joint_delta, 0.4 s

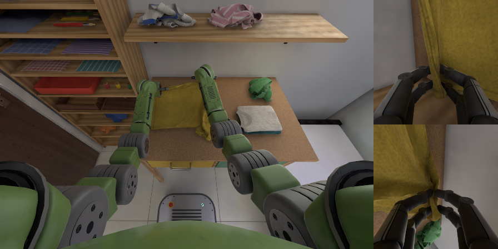R joints -11 42 10 51 -5 -74 42, 819 -146 933, 69 -25 -68, 70 0 71, 0, tips 19 -10 145, 18 5 143, -18 7 144, -18 -8 145. L joints 0 30 18 50 17 -61 16, 802 198 866, 71 -1 -70, -70 0 -71, 0, tips 19 10 146, 18 -3 142, -18 -8 144, -18 7 144. Torso joints 684. Base. Head 0 57. Camera 105 0 1517, 54 0 -84, 0 -100 0

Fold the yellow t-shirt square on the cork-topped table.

R497435530551533440501500t499523487i500473483m500471481r500530481 L500495505493510466511500t500477487i500525484m500529482r500472483
